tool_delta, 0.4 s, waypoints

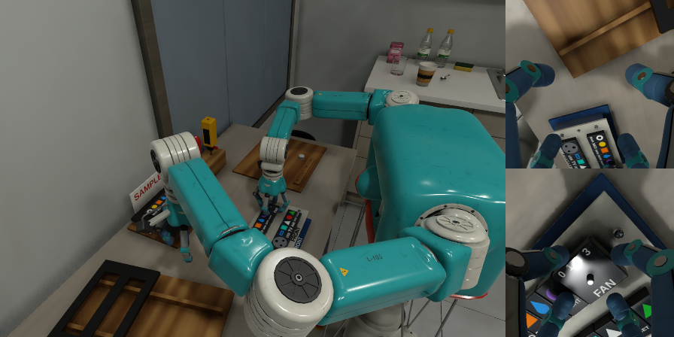R 55 683 735, -1 100 1, 91 1 -41, 47, tips 0 -31 123, 31 0 124, 0 30 123, -27 0 122. L -131 511 449, 0 100 0, -100 0 -5, 76, tips 0 45 123, 44 0 123, 0 -45 123, -44 0 123. Base. Camera 757, 0 59 81, 100 0 0

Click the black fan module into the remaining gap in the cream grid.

R500500486500500499501t500500500i500500500m500501500r495500502 L500500500500500500501t500499500i500500500m500500500r500500500 B500500500
